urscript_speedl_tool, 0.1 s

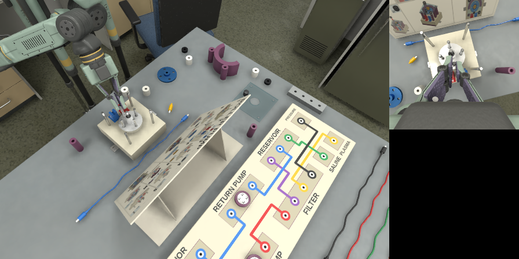R -223 651 439, 30 86 -41, -81 0 -58, 6. Base. Camera 783, 2 88 47, 100 -3 0

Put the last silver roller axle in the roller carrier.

speedl(in_tool([-0.027, 0.001, 0.043, -0.06, 0.02, 0.02]), a=5)
rq_move(255)
set_base([0.000, 0.000, 0.00])
